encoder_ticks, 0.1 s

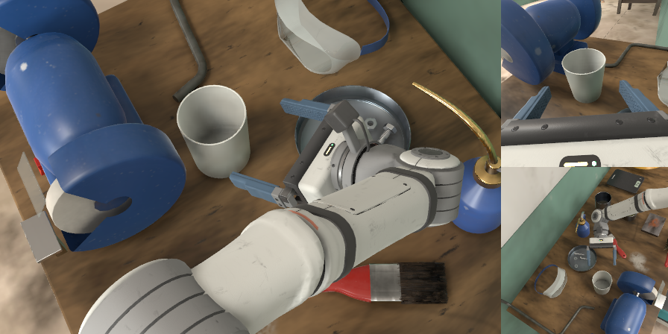R joints -14 58 71 63 87 49, 609 344 109, -46 80 -39, 87 49 0, 110. Torso joints 554. Camera 447 -74 915, 14 44 -89, 88 -47 -9
1886,2713,2854,2765,3036,2600,110,554

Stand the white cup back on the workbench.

1901,2697,2840,2754,3061,2621,110,553
